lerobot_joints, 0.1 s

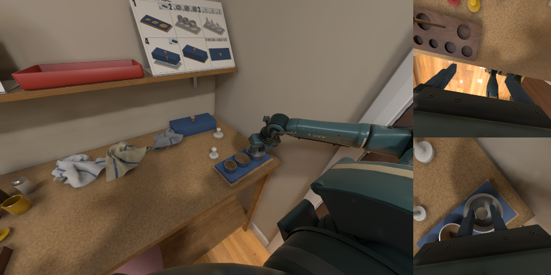R joints 93 96 -106 113 -115 61 -129, 405 -503 94, 39 -18 -90, -43 -90 -1, 35. L joints 124 69 -108 113 107 -98 44, 388 319 258, 0 0 -100, 0 -100 0, 110. Torso joints 336. Base. Head -32 36. Camera 104 -46 520, 69 -43 -58, -52 -85 0
{"right_j1.pos": 93.3, "right_j2.pos": 95.6, "right_j3.pos": -106.2, "right_j4.pos": 113.3, "right_j5.pos": -114.9, "right_j6.pos": 60.6, "right_j7.pos": -129.3, "right_grip.pos": 32, "left_j1.pos": 124.1, "left_j2.pos": 68.7, "left_j3.pos": -108.1, "left_j4.pos": 113.4, "left_j5.pos": 106.6, "left_j6.pos": -98.0, "left_j7.pos": 43.9, "left_grip.pos": 100, "t1.pos": 335.6, "forward.pos": 0.0, "left.pos": 0.0, "turn_left.pos": 0.0, "pan.pos": -31.6, "tilt.pos": 35.5}

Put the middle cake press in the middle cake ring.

{"right_j1.pos": 97.9, "right_j2.pos": 96.4, "right_j3.pos": -106.7, "right_j4.pos": 114.0, "right_j5.pos": -113.1, "right_j6.pos": 64.2, "right_j7.pos": -131.0, "right_grip.pos": 32, "left_j1.pos": 124.3, "left_j2.pos": 68.6, "left_j3.pos": -108.1, "left_j4.pos": 113.2, "left_j5.pos": 106.7, "left_j6.pos": -98.1, "left_j7.pos": 43.9, "left_grip.pos": 100, "t1.pos": 334.3, "forward.pos": -0.2, "left.pos": -0.1, "turn_left.pos": 0.0, "pan.pos": -31.5, "tilt.pos": 35.6}
